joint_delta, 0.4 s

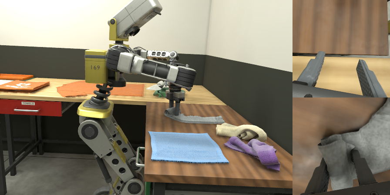R joints 79 18 -95 108 76 -88 62, 351 -15 817, 2 -4 -100, 50 -86 5, 37. L joints 82 79 -82 108 115 -83 -75, 368 291 919, -10 -46 -88, -98 22 0, 55. Torso joints 354. Base. Camera 135 -1266 1184, 5 97 -22, 100 -4 5

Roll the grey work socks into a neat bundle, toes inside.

R484555526506526538445483 B500500500
